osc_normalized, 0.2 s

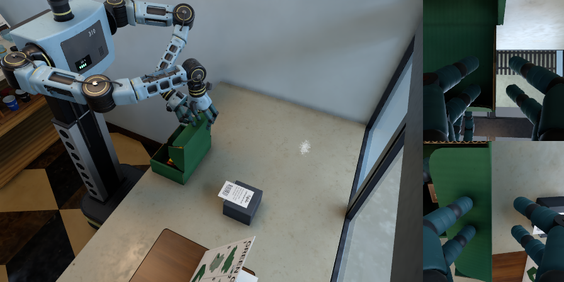R 580 40 234, 14 0 -99, 99 0 14, 43, tips 19 -30 131, 19 29 131, -19 29 131, -19 -30 132. L 505 115 166, 87 -5 -49, 5 100 0, 31, tips 19 23 131, 19 -23 131, -19 -23 131, -19 23 131. Base. Camera 985 -688 1024, -31 61 -73, 89 46 0

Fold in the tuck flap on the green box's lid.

[-0.071, 0.005, -0.016, 0.013, 0.072, -0.016, 0.39, -0.001, 0.032, -0.006, 0.000, -0.039, -0.008, 0.000, -0.044, -0.008, 0.000, 0.042, -0.011, -0.142, 0.095, 0.012, -0.002, -0.065, -0.004, 0.45, 0.000, 0.000, 0.000, 0.000, 0.000, 0.000, 0.000, 0.000, 0.000, 0.000, 0.000, 0.000, 0.000, 0.000, 0.000]
